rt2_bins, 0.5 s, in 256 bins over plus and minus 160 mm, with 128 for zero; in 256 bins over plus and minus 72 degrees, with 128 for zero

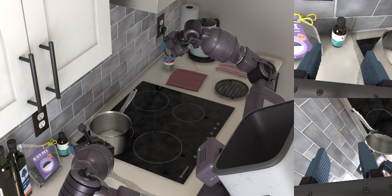R 687 -446 351, 67 4 -74, -69 42 -60, 51. L 817 9 131, 88 -33 -33, -35 -93 0, 70. Camera -47 1019 1220, 41 -72 -56, -87 -49 0

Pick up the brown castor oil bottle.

0 128 128 128 173 142 78 118 166 106 85 123 115 143 65
